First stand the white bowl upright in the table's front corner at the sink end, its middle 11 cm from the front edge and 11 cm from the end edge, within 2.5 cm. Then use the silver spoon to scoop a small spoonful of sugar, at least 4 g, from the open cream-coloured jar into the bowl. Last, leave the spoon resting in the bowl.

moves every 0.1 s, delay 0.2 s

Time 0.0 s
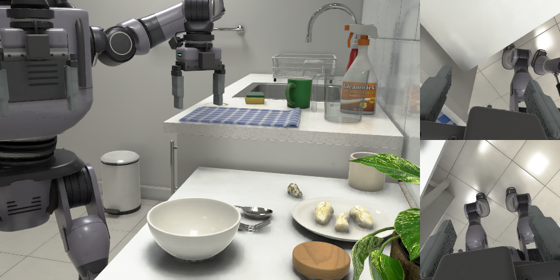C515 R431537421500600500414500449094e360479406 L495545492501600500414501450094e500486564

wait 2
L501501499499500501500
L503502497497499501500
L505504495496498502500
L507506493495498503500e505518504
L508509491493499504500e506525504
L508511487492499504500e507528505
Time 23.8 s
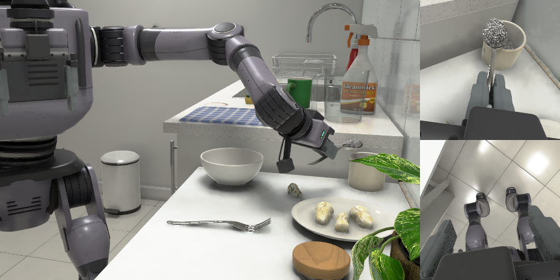C515 R431537421500600500414500449094e360479405 L566569473565555552563500422008e511510507

L461501503501500500500e500496503
L460501503
L461501503
L461501502500500500500
L461501502500501500500
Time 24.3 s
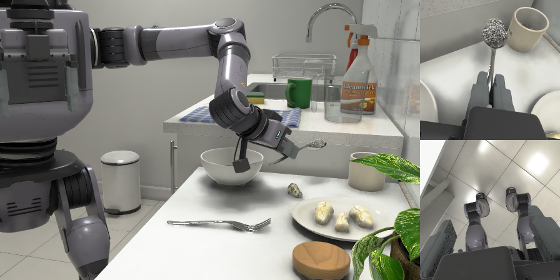C515 R431537421500600500414500449094e360480406 L545569474566555552562500421008e512508510

L461501502e497497489
L461501502e495491484
L461501503e493487481
L461501503501500500500e491487479
L462500503500500501500e492489482
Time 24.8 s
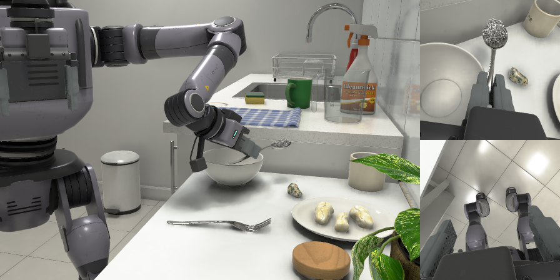C515 R431536421500600500414500449094e360479405 L524569475566555551561500421008e511506507

L467498501497500504500e496492492
L472497500493500509500e500493503
L480496499492500511500
L486495499492500512500
L490496499491500513500
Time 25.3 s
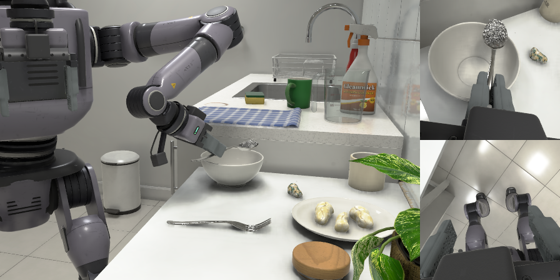C515 R431537421500600500414500449094e360479405 L506569476563561548560500420008e508501501

L492495500490500514500
L494495501490500514500
L495495501489500515500
L496495502489500515500
L498495503489500515500
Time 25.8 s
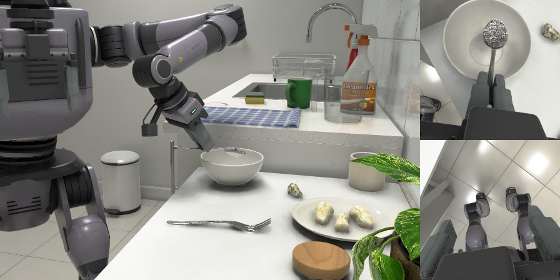C515 R431537421500600500414500449094e360479405 L500566475546582535560500420008e512499514

L500494503489500515500
L502493504489500515500
L505493505489500515500
L507492506489500515500
L509492506490500515500
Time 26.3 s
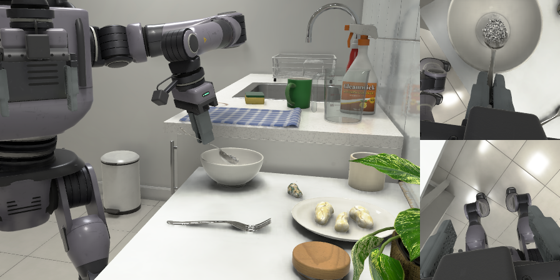C515 R431537421501600500414500449094e360479405 L500562477521597516560500420008e513503535

L510493507490500515500
L510495508489500515500
L510495508489500516500
L511496508489500516500
L511498507490499513500
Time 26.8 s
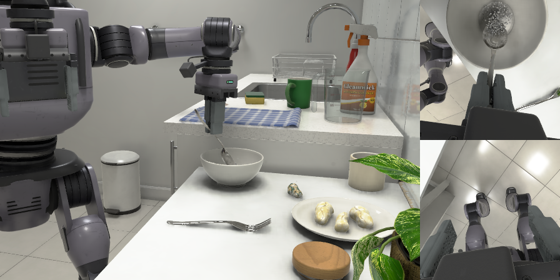C515 R431537421501600500414500449094e360479405 L505558481493600495560500420008e510509554

L505501504496499505500
L498504499502500497500
L493507495507501490500
L491509493510500486500
L490511493511500485500
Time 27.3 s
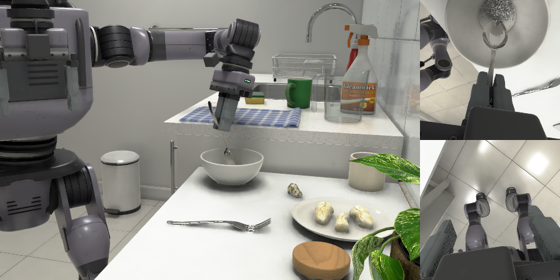C515 R431537421500600500414500449094e360479405 L508558483478596484560500420008e507512562

L491512493511500485500
L492513494511500485500e509487466
L492514494511500485500
L493514495510500486500
L494516496509500487500
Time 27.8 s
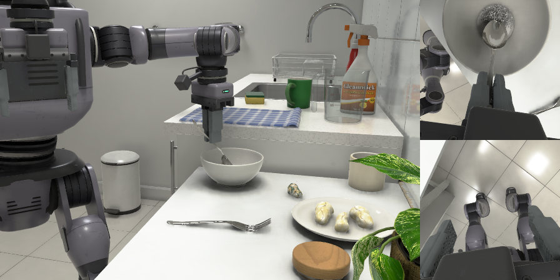C515 R431537421500600500414500449094e360479405 L503564479504600504560500420008e512507548

L496515497508500490500
L496512497506500492500
L497508498504500495500
L498505499502500497500
hold
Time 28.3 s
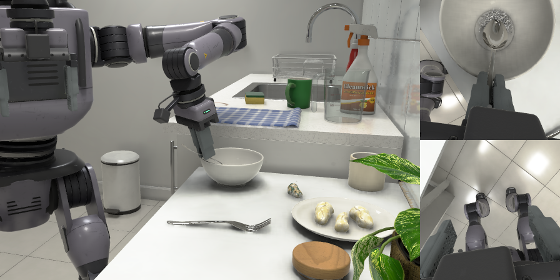C515 R431537421500600500414500449094e360479405 L500572477525595520560501420008e514504530

hold
L500500500500500500500
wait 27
L500500500500500500540
L500500500500500500540
L500500500500500500540
L500500500500500500540
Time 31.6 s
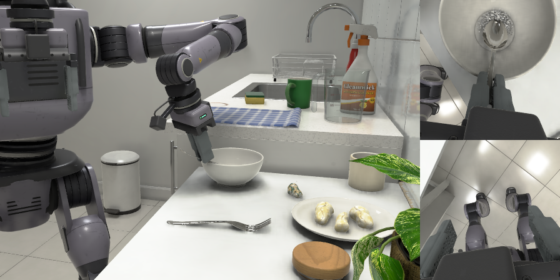C515 R431537421500600500414500449094e360479405 L500573477528594522560500420008e514504528

L500500500500500500524
hold
L500499500
L499495499
L497488498
L495479496
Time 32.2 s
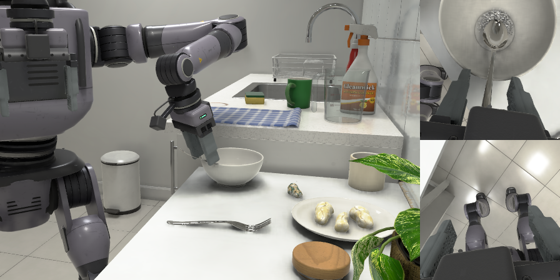C515 R431537421500600500414500449094e360479405 L500573477528594522560500420050e514504528

L494471495
L494463495e497483497
L494460496
L496464497
L498471498
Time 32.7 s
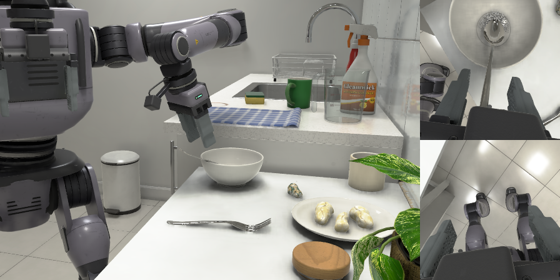C515 R431537421500600500414500449094e360479405 L497561475528594521560500420050e513499527

L499481499e497489499
L499489500e497490500
L500495500
hold
hold
